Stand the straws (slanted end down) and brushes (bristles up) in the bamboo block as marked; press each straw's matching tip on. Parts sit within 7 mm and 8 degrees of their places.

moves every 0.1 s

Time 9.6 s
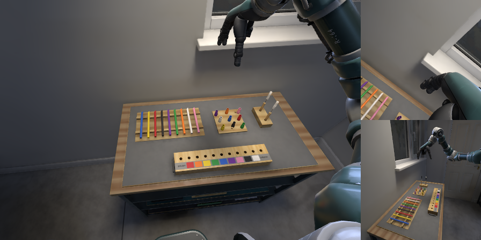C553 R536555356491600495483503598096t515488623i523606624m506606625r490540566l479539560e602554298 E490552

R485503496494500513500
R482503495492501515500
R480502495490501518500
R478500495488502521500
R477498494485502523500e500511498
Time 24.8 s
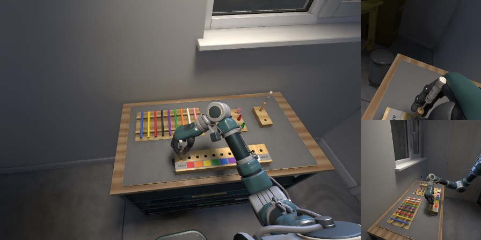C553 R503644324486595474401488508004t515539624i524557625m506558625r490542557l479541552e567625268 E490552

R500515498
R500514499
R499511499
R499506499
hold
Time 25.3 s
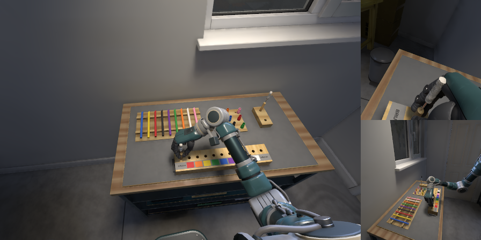C553 R503650324486595473401488508004t515539624i524557625m506558625r490542557l479541552e567625266 E490552

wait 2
Rt500503499i500498499m500498499
R500500500t499500500i500499500m500499500
Rt500499500i500501500m500501500
R500500501t500499500i500502500m500502500
Rt500498500i500503500m500503500
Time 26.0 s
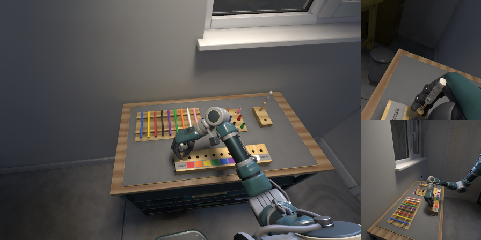C553 R503650325486595474401488508006t515537625i524558625m506558625r490542557l479541552e567625267 E490552

R500499502t500497500i500503500m500503500
R503495509t500493500i500506500m500505500r500499502l500499502
R504490518501500499500i500504500m500503500r500499504l500499504
R494490528504499499500t500496500
R480492535508497498500l500500503
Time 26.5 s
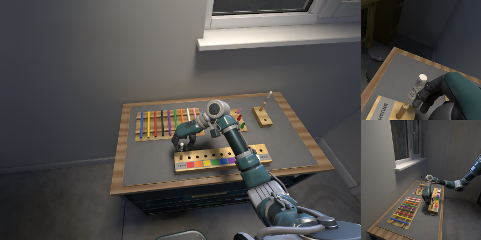C553 R503647333487596476401488507019t515530625i524564625m506564625r490541561l478540556e565623274 E490552

R468496538510496497500r500500502
R463500538512496497500i500499500r500500502l500500502
R462504536512496498500r500500502
R463507535512495498500r500500502
R463512535512495497500r500500502l501499501e474481527
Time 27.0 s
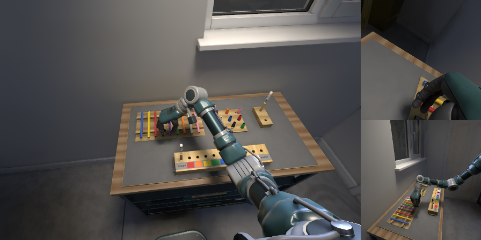C553 R487647351492599492400492499019t515530625i524563625m506564625r490541563l478540558e550616290 E490552

R465516534512496497500e474480525
R469517531511497498500r500499501
R473516525509497499500r500499501
R480513518507498499500
R487510511505499499500
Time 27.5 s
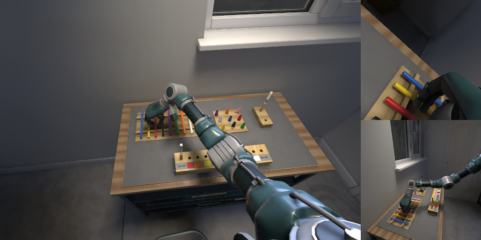C553 R470656369497599510400498490019t515530625i524563625m506564625r490540566l479539559e537607300 E490552

R494505505
hold
hold
R499500498
hold
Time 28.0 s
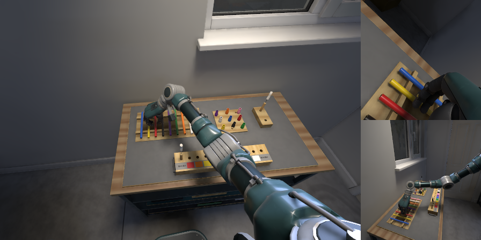C553 R468657371497599512400499490019t515530625i524563625m506564625r490540566l479539559e535606300 E490552

hold
R499506498
R499513497501500501500
R499515497
R499513498
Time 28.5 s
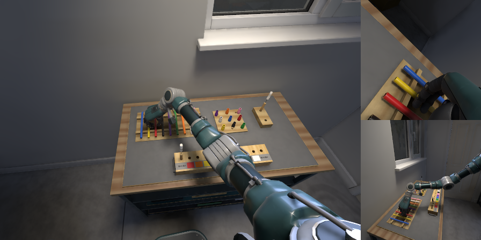C553 R468662371497599513401498490019t515530625i524563625m506564625r490540566l479539559e534607299 E490552

R499506499
hold
R500501499m500501501
hold
Rt500504500i500497500m500499501
Rt500506500i500495500m500496501
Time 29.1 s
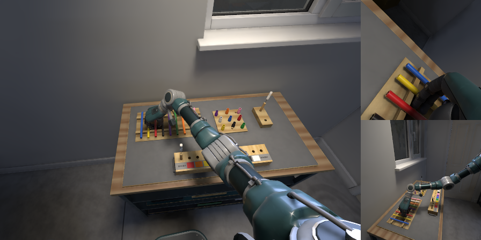C553 R468664371496599513401498490017t515531625i524563626m506562625r490540566l479539559e533607300 E490552

Rt500506500i500494500
Rt500506500i500494500m500495500
Rt500501500m500494500
Rt500504499i499498499m500498499
Rt501510497i499496498m500497498r500500499l500500499
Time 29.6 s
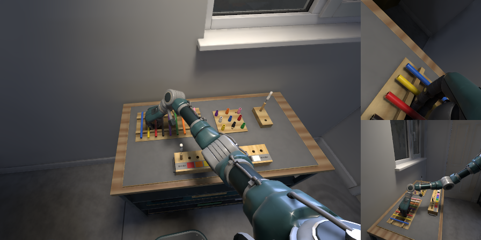C553 R468664371496599513401498490008t515534625i524557626m506557626r490540566l479539559e533607299 E490552

Rt502516495i498495498m500496497r500500497l501500497
Rt502516495i499494498m500494497
Rr500500497
Rt501514495i499493497r500500497l501500498
Rl500500498
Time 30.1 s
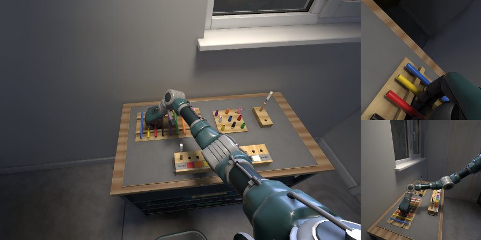C553 R468664371497599513401498490006t515536625i524557625m507558626r490540561l479539555e533607299 E490552

Rr500500497l500500498
R499497499i498493498r500501497l500500498
R500488498499501500500
R501479497498501501500r500501498l500501498
R507474492493504503500
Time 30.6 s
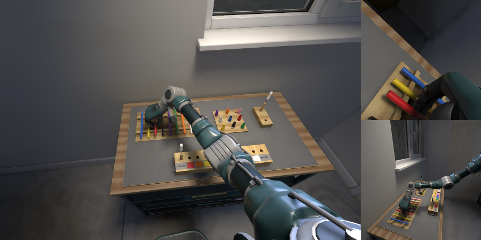C553 R468659370496599512400497491006t515536625i524558626m507558626r490541558l479540553e535607299 E490552

R512473488488507505500
R515476486486508506500r500501499l500501499
R515481484485508507500
R516484484484508507500
R516485484484508506500r499501499
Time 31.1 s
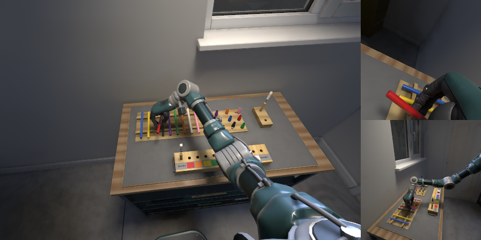C553 R477647362483597485402484509006t515536625i524558626m507558626r490542557l478541551e543610297 E490552

R515485485485508506500e516505494
R515487484485508507500e521504495
R516487484484509507500e521504493
R517488484484509507500
R516489484485508506500
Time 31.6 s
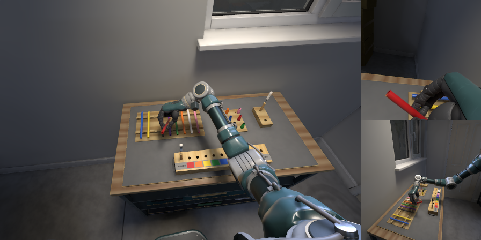C553 R485640353467586462407477530006t515536625i524558626m507558626r490542556l478541551e553613292 E490552

R515490483485508506500
R515490484484508507500
R516491484484508507500
R516491484485508507500
R516492483485508506500
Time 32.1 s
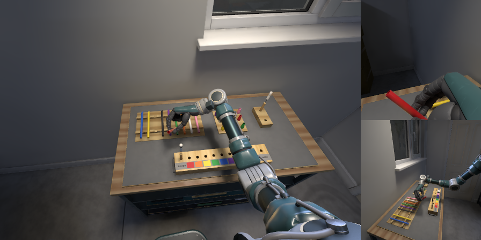C553 R494634345449568446416477549006t515536625i524558626m507558626r490542556l478541551e559619283 E490552

R516492483484508506500
R515493483484508507500
R515494483485508507500
R516494482485508507500
R516494482485509507500
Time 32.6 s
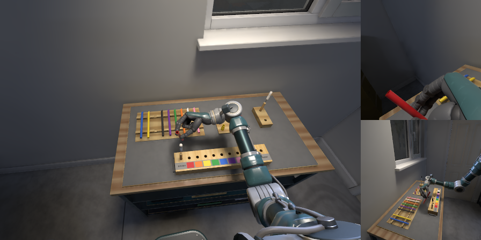C553 R503630336433543439428483567006t515536625i524558626m507558626r490542556l478541551e565624271 E490552

R515495482485509506500
R515496483484508506500
R515496483485507507500
R513497484487507506500
R510499486489506505500
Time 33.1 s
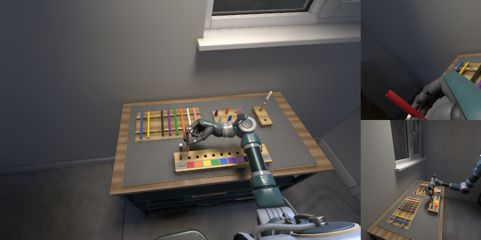C553 R511627328421519442440496580006t515536625i524558626m507558626r490542556l478541551e569628257 E490552

R507504489491504504500
R504507493494503503500
R502506496
hold
hold
hold
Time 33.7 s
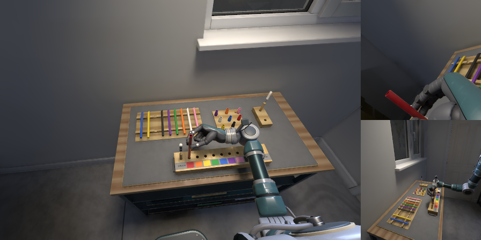C553 R513629326418511444443499582006t515536625i524558626m507558626r490542556l478541551e569629251 E490552

R499505501
R499510502
R499510501
R499508499
Rt502513496m499493497r500501500
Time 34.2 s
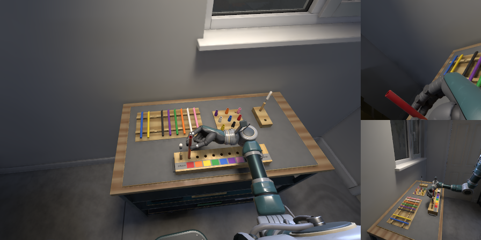C553 R513633327418511443443499582006t515536625i524558626m507558626r490542556l478541551e568629252 E490552

R499501499
hold
hold
R500504498501500501500
R500508497502500501500
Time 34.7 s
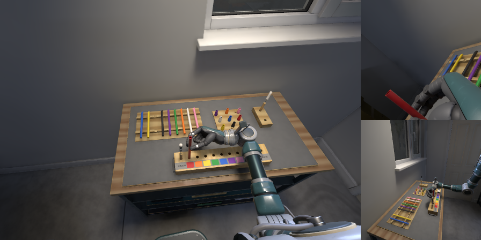C553 R513634327418511444443498582006t515536625i524557626m506557626r490543556l478541551e568629252 E490552

R500512498
R500514499
R499514499
R499512498
R499506498
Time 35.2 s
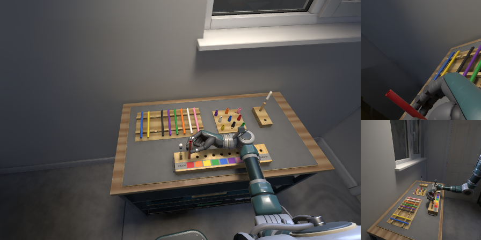C553 R513642326418512444443497582006t515536625i524557626m506557626r490543556l478541551e567629253 E490552

hold
R499500499
hold
Rt501510497i500495499m499495498
Rt500503499i500498499m500498499
R498500500t500499500i500501500m500501500
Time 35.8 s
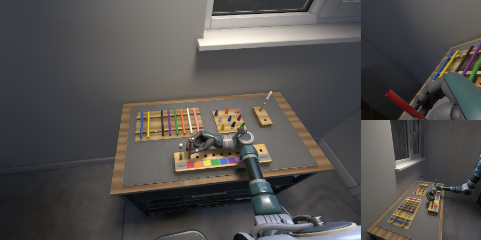C553 R513642326418512444443497582007t515535625i524558626m506558626r490543556l478541551e566629253 E490552

Rt500499500
R498500501t500499500i499502500m500502500
Rt500498500i499503500m500503500
R500499501t500495500i500505500m500505500r500499501l500499501
R506495506r500500503l500499504
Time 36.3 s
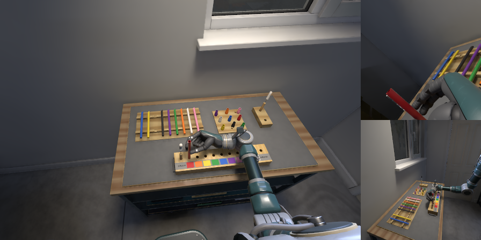C553 R512642327418512444443498582015t515532625i523562626m506561626r490543556l478541551e566629254 E490552

R512491512501499500500t500498500i500502500r500499504l500499503
R512490519506497498500l501499506
R508492521511494495500r500497504
R501495520514492493500r500498504l501499504
R495498516515492493500
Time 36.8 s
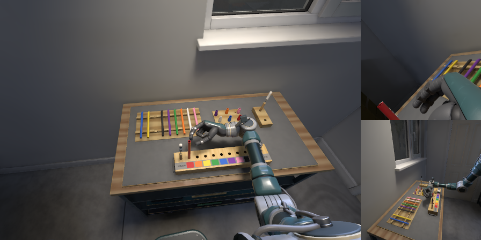C553 R517639336424524440436490577019t515530625i523564626m506564626r490540563l478539558e568625266 E490552

R493499514516492493500r500500502
R493500514516491493500r500500502
R494500515516492493500
R494500515516492493500
R493501513515492493500
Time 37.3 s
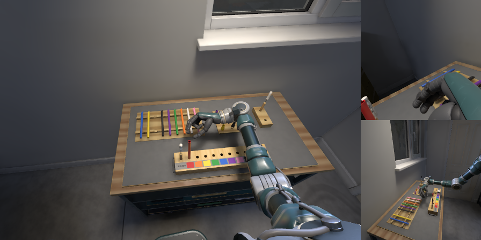C553 R514640344436549440425480563019t515530625i523564626m506564626r490540565l479539559e567619279 E490552

R493501513515492493500
R493502514516492493500
R494502514516492493500
R493503513516492493500
R493504513516492493500
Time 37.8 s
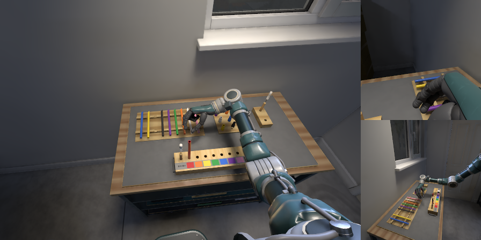C553 R511642352453572449414475544019t515530625i523564626m506564626r490540565l479539559e564614288 E490552

R493504513515492493500
R493505513515492493500
R493506512516492493500
R493506512516491493500
R494507512516492493500
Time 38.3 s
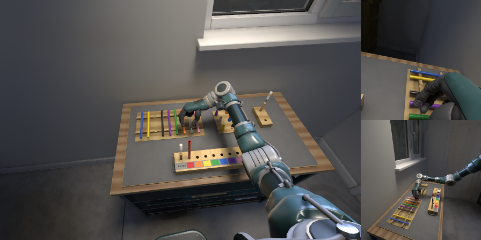C553 R508646361472591469405478521019t515530625i523564626m506564626r490540565l479539559e561609294 E490552

R494508513516492493500
R494509512515492493500
R493509513515492493500
R493511512516492493500
R494511511516492493500
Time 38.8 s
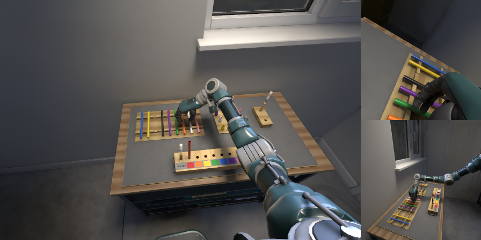C553 R506652369488599494401488502019t515530625i523564626m506564626r490540565l479539559e558607297 E490552

R494510510514493494500
R495508509512494495500
R496506507509495496500
R497504504506496497500
hold
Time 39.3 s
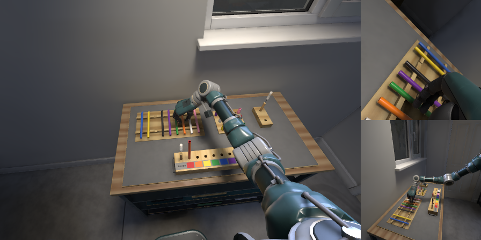C553 R504656375497599513401498490019t515530625i523564626m506564626r490540565l479539559e556607298 E490552

hold
R500500498
hold
hold
hold
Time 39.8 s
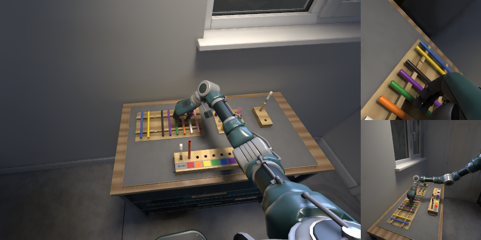C553 R504657375497599513401498489019t515530625i523564626m506564626r490540565l479539559e556607298 E490552

R499507499
R499515499
R499517499
R500514499
R500508498
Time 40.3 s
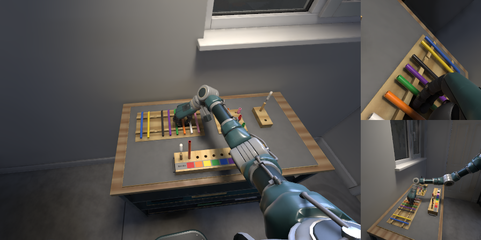C553 R504664375497599513401498489018t515530625i523564626m506563625r490540565l479539559e554607298 E490552

hold
Rm500501500
hold
Rt500505499i500495499m500498500
Rt500507499i500493499m500496500
Ri500494500
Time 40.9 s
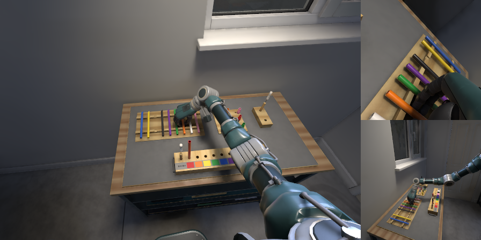C553 R504664375497599513401498489010t515535624i523559625m506559625r490540565l479539559e554608298 E490552

Rt500504500i500496500m500496500
Rt500501500i500499500m500501500
Rt501505498i500498498m500499499
Rt501511496i499496498m500497498r500500497l501500498
Rt501513496i499494498m500495498
Rt501511496r500500497l501500497
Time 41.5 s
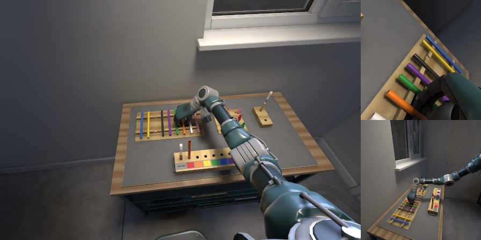C553 R504664375497599513401498490007t515536624i524558625m506558624r490540563l479539558e554608298 E490552

Rr500500497l501500497
hold
Rr500500497l500500498
Rr500501497l500500498
R499497499
R499488498500501500500r500501498l500501498
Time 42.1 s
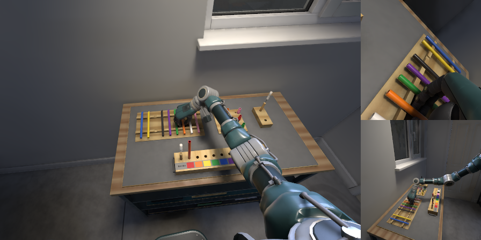C553 R504664375497599513401498490007t515536624i524558625m506558625r490540558l479539553e554608298 E490552

R500478497499502501500
R503473492494504503500
R505473487488506505500r500501499l500501499
R506477484485508506500
R506481484484509507500
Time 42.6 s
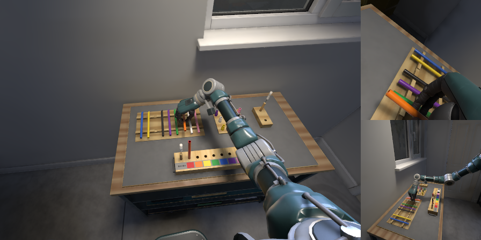C553 R506652370491600499400491499007t515536624i524558625m506558625r490541557l478541552e559608297 E490552

R505483483484508507500i499494498r499501499l500501499
R505485483485508507500
R506486483485508506500
R507486483484509506500
R506487483484509507500
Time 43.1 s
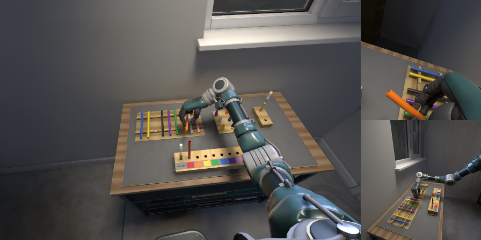C553 R509644362477594475403481516007t515536624i524558625m506558625r490542556l478542551e563610293 E490552

R506487483485508507500
R506489483485508507500
R506489483485508507500
R506490483484508506500
R506490483484508506500
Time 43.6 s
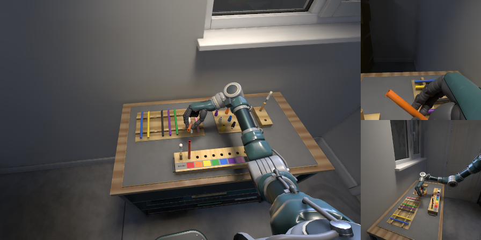C553 R512637352459578453411476539007t515536624i524558625m506558625r490542556l478542551e566614287 E490552

R506491482485509507500
R506492482485509507500
R506493482485508507500
R506493482484508507500
R506493482484508507500
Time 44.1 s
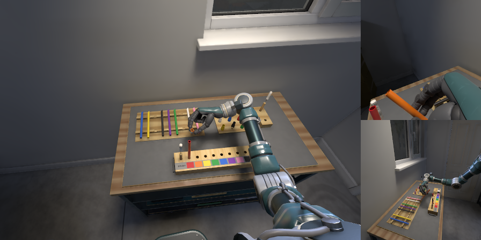C553 R516632342441556441422479559007t515536624i524558625m506558625r490542556l478542551e570619277 E490552

R506494482485508506500
R506494481485508506500
R505495481485508507500
R505495481485508507500
R506496481485508507500
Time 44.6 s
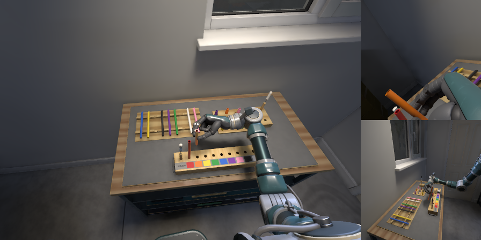C553 R519628333426530439434489574007t515536624i524558625m506558625r490542556l478542551e572625264 E490552

R505497483486507506500
R504499486488506505500
R502504490492505504500
R501508493495503502500
R500505495
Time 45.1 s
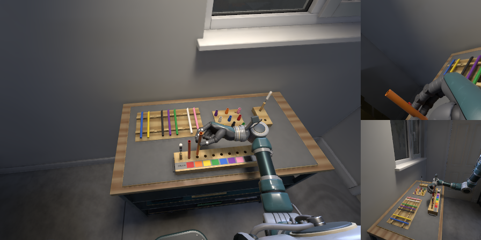C553 R521629327418512443443499582007t515536624i524558625m506558625r490542556l478542551e572627253 E490552

R500502498499500500500t502510497i498493497m500495498r500501500
R499500499
hold
R499500499
R499505499
